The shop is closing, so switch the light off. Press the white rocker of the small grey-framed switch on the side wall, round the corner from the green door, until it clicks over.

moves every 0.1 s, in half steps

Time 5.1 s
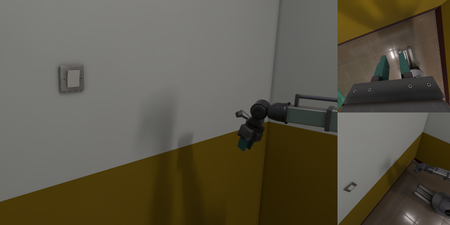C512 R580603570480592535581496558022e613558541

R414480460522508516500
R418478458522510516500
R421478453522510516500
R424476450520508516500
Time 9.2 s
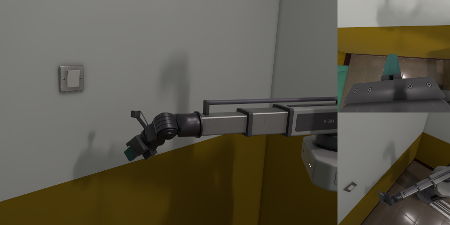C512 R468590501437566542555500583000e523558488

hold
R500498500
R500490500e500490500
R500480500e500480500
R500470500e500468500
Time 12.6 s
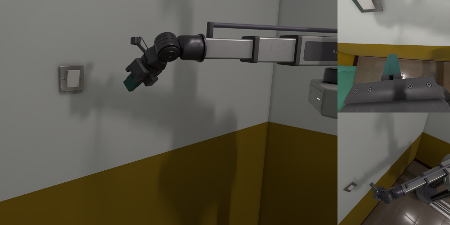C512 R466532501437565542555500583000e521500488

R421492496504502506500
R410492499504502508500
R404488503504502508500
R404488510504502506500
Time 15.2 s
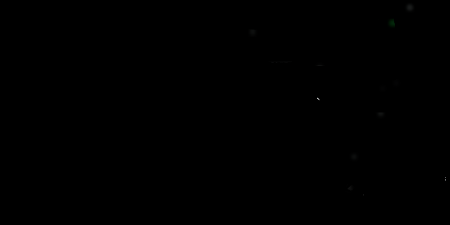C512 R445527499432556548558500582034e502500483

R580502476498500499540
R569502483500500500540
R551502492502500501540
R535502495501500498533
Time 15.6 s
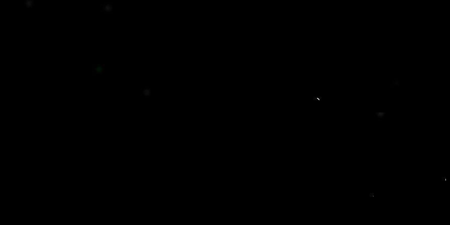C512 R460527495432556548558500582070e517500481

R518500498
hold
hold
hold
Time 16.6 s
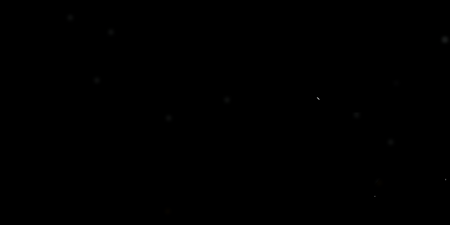C512 R462527495433557548558500582094e519500481

hold
hold
hold
hold
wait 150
done
